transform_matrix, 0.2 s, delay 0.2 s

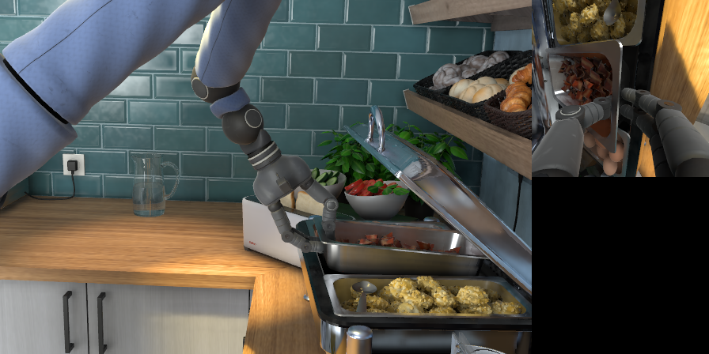R 749 -228 250, 43 -38 -82, -62 54 -58, 2, tips 0 -14 176, 15 11 178, -15 11 178. Camera -125 -1016 612, 66 72 -21, 74 -67 2
matrix: -0.657 -0.617 0.433 0.749 -0.754 0.535 -0.381 -0.228 0.003 -0.577 -0.817 0.250; gripper: 0.002; thumb: 0.000 -0.014 0.176; index: 0.015 0.011 0.178; middle: -0.015 0.011 0.178

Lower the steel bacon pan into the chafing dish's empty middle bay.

matrix: -0.653 -0.620 0.435 0.749 -0.757 0.526 -0.387 -0.228 0.011 -0.583 -0.813 0.245; gripper: 0.000; thumb: 0.000 0.011 0.163; index: 0.015 -0.008 0.169; middle: -0.015 -0.008 0.169
